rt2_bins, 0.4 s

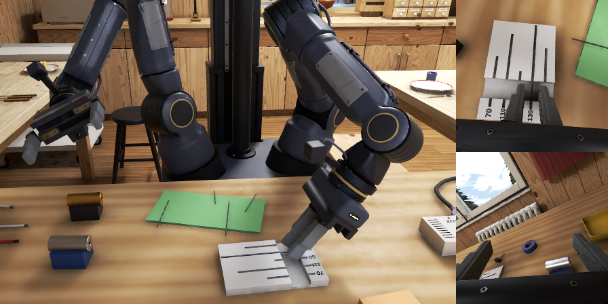R 382 -371 968, 99 14 -7, 10 -91 -41, 110. L 521 -15 822, -1 -59 -81, -100 1 0, 18. Camera 991 -189 1206, -90 13 -41, 15 99 0

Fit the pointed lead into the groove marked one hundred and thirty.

0 128 128 128 128 128 128 0 128 129 147 128 128 128 121
